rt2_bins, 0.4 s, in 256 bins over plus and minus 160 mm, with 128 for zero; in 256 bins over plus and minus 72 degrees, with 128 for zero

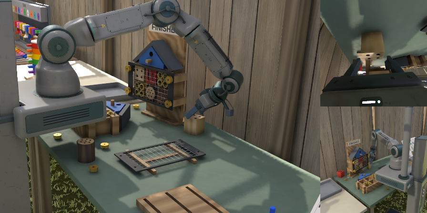R 572 -151 84, -9 70 -71, -99 -14 0, 78. Base. Camera -557 -1234 597, 63 72 -30, 76 -65 3

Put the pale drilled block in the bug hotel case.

0 128 128 122 127 128 128 74 128 128 128
